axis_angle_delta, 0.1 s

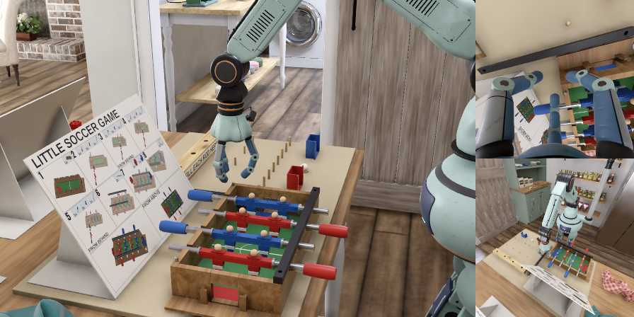R 537 -7 104, 1 0 -100, -68 73 -1, 44, tips 0 -30 146, 25 15 147, -26 15 146. Base. Camera 190 1185 661, 25 -89 -39, -97 -26 -2

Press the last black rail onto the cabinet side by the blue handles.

position: 1.0 -2.6 -2.6; rotation: 0.01 0.05 1.00 9.0; gripper: 4.4; index: -0.1 0.0 0.0; middle: 0.0 0.0 0.0
